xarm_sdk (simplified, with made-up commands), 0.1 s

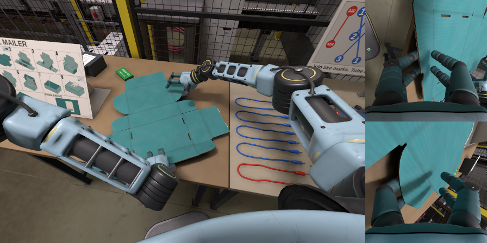R 686 -142 47, 45 58 -68, 26 64 72, 55, tips 19 -35 131, 19 35 131, -19 36 131, -19 -36 131. L 334 4 48, 54 -1 -84, 84 -1 54, 17, tips 19 17 131, 19 -17 131, -19 -17 131, -19 17 131. Base. Camera 124 -21 568, 56 -16 -81, -28 -96 0
right.set_servo_cartesian([686.2, -141.5, 46.7, 133.0, 7.8, 149.4])
right.set_gripper_position(416)
right.move_thumb(18.6, -35.4, 131.4)
right.move_index(18.6, 35.5, 130.9)
right.move_middle(-18.6, 35.8, 131.3)
right.move_ring(-18.6, -35.6, 130.7)
left.set_servo_cartesian([334.1, 3.5, 48.1, 147.0, 0.1, 89.4])
left.set_gripper_position(133)
left.move_thumb(18.5, 16.9, 131.2)
left.move_index(18.6, -16.8, 130.9)
left.move_middle(-18.6, -17.2, 131.0)
left.move_ring(-18.6, 17.4, 131.1)
base.move(0.0, 0.0, 0.0)

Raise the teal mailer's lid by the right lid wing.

right.set_servo_cartesian([685.8, -142.1, 46.6, 133.0, 7.8, 149.4])
right.set_gripper_position(379)
right.move_thumb(18.6, -31.6, 130.5)
right.move_index(18.6, 29.0, 130.4)
right.move_middle(-18.6, 29.3, 130.3)
right.move_ring(-18.6, -30.1, 130.2)
left.set_servo_cartesian([329.5, 3.3, 50.6, 147.0, 0.1, 89.5])
left.set_gripper_position(147)
left.move_thumb(18.5, 17.9, 131.2)
left.move_index(18.6, -17.8, 130.9)
left.move_middle(-18.6, -18.2, 131.0)
left.move_ring(-18.6, 18.4, 131.1)
base.move(0.1, 0.1, 0.0)
